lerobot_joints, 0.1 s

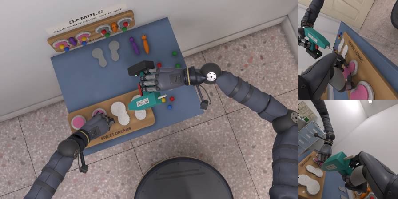R joints 63 22 -65 85 125 -39 -72, 540 118 944, 13 70 -70, -14 71 69, 22, tips 15 26 125, 21 63 125, 4 63 125, -12 61 122, -29 60 109. L joints 64 87 -87 120 95 -26 -68, 457 316 799, 49 9 -87, -18 98 0, 18, tips 17 -24 107, 17 -70 108, 7 -43 71, -10 -41 61, -21 -39 55. Torso joints 598. Base. Camera 318 136 2164, 14 -2 -99, -13 -99 0
{"right_j1.pos": 62.7, "right_j2.pos": 22.3, "right_j3.pos": -64.6, "right_j4.pos": 85.2, "right_j5.pos": 125.2, "right_j6.pos": -38.9, "right_j7.pos": -72.3, "right_grip.pos": 23, "right_thumb_x.pos": 15.3, "right_thumb_y.pos": 26.0, "right_thumb_z.pos": 124.6, "right_index_x.pos": 21.4, "right_index_y.pos": 63.5, "right_index_z.pos": 125.2, "right_middle_x.pos": 3.7, "right_middle_y.pos": 62.8, "right_middle_z.pos": 124.7, "right_ring_x.pos": -12.2, "right_ring_y.pos": 61.3, "right_ring_z.pos": 121.5, "right_little_x.pos": -28.9, "right_little_y.pos": 59.8, "right_little_z.pos": 109.0, "left_j1.pos": 64.3, "left_j2.pos": 86.9, "left_j3.pos": -87.5, "left_j4.pos": 119.6, "left_j5.pos": 95.1, "left_j6.pos": -25.9, "left_j7.pos": -68.0, "left_grip.pos": 19, "left_thumb_x.pos": 16.8, "left_thumb_y.pos": -23.8, "left_thumb_z.pos": 106.8, "left_index_x.pos": 16.8, "left_index_y.pos": -70.1, "left_index_z.pos": 108.0, "left_middle_x.pos": 6.5, "left_middle_y.pos": -43.3, "left_middle_z.pos": 70.7, "left_ring_x.pos": -9.9, "left_ring_y.pos": -41.3, "left_ring_z.pos": 60.8, "left_little_x.pos": -21.1, "left_little_y.pos": -39.1, "left_little_z.pos": 54.8, "t1.pos": 597.6, "forward.pos": 0.0, "left.pos": 0.0, "turn_left.pos": 0.0}

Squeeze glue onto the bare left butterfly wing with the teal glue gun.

{"right_j1.pos": 62.1, "right_j2.pos": 22.0, "right_j3.pos": -64.7, "right_j4.pos": 85.5, "right_j5.pos": 124.8, "right_j6.pos": -38.5, "right_j7.pos": -72.7, "right_grip.pos": 7, "right_thumb_x.pos": 15.0, "right_thumb_y.pos": 60.1, "right_thumb_z.pos": 111.6, "right_index_x.pos": 20.5, "right_index_y.pos": 48.2, "right_index_z.pos": 119.8, "right_middle_x.pos": 4.1, "right_middle_y.pos": 55.8, "right_middle_z.pos": 121.7, "right_ring_x.pos": -11.5, "right_ring_y.pos": 56.2, "right_ring_z.pos": 119.6, "right_little_x.pos": -28.4, "right_little_y.pos": 58.7, "right_little_z.pos": 108.3, "left_j1.pos": 65.2, "left_j2.pos": 87.2, "left_j3.pos": -86.4, "left_j4.pos": 120.2, "left_j5.pos": 95.3, "left_j6.pos": -27.9, "left_j7.pos": -66.9, "left_grip.pos": 19, "left_thumb_x.pos": 17.2, "left_thumb_y.pos": -24.2, "left_thumb_z.pos": 106.8, "left_index_x.pos": 16.6, "left_index_y.pos": -70.5, "left_index_z.pos": 107.5, "left_middle_x.pos": 6.5, "left_middle_y.pos": -43.4, "left_middle_z.pos": 73.6, "left_ring_x.pos": -9.6, "left_ring_y.pos": -41.0, "left_ring_z.pos": 63.6, "left_little_x.pos": -21.4, "left_little_y.pos": -39.1, "left_little_z.pos": 58.4, "t1.pos": 597.8, "forward.pos": 0.0, "left.pos": 0.0, "turn_left.pos": 0.0}
